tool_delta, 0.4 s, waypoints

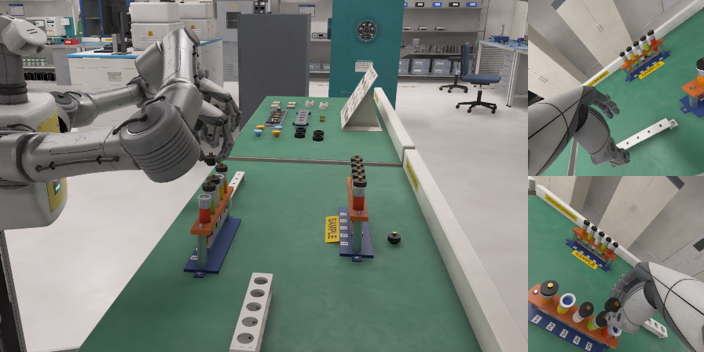R -122 324 1075, 0 100 -1, 99 0 -17, 24, tips 15 30 134, 25 69 135, 7 70 135, -11 47 60. L -139 344 1445, 0 100 0, -100 0 6, 69, tips 12 -8 134, 26 -93 136, 7 -94 136, -11 -44 71. Base. Camera 567, 0 33 94, 100 0 0

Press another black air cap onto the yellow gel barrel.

R575493521499501497485t500521494i498490497m500489496r500500500 L499500500500500500499t500500500i500500500m500501500r500500500 B500500500
